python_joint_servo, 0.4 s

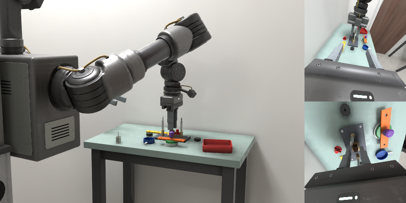R joints 118 27 -125 93 -68 24 57, 567 -265 51, 0 0 -100, -99 -10 0, 27. L joints 105 29 -124 107 15 9 -88, 541 -36 132, 11 -96 -26, -99 -11 0, 70. Torso joints 562. Base. Camera -719 -887 379, 86 48 -16, 48 -87 1
right.servo_j([2.066, 0.479, -2.174, 1.628, -1.191, 0.415, 0.990])
right.gripper.move(0.027)
left.servo_j([1.827, 0.505, -2.171, 1.864, 0.260, 0.162, -1.530])
left.gripper.move(0.070)
torso.move(0.562)
base.move(0.000, 0.000, 0.000)

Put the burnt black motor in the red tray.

right.servo_j([2.041, 0.476, -2.200, 1.634, -1.148, 0.387, 1.004])
